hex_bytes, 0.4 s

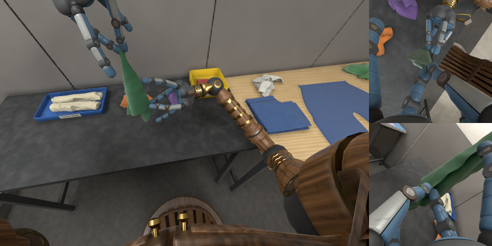R -129 436 414, -94 4 -34, -34 0 94, 0, tips 0 -11 182, 116 0 177, 0 7 182, -115 0 177. L -185 205 424, 33 94 6, 94 -33 0, 0, tips 0 4 181, 115 0 177, 2 -11 183, -115 0 177. Base. Head -10 54. Camera 648, 0 81 58, 100 0 0

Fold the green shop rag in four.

8707F165076C5D482FFFF80080080080080080080080080080080080080D7F583D8068035B7FFF800800800800800800800800800800800800800800800800800
